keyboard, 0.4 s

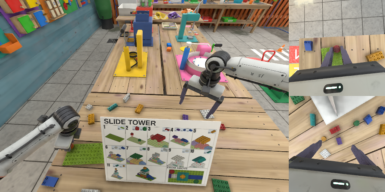R 249 467 356, 0 100 0, -78 0 63, 128. L -364 574 214, -40 92 -2, -5 0 100, 30. Base. Head -1 47. Camera 616, 0 73 69, 100 0 0

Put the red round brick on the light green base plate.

L> d1 f1 q1 x30
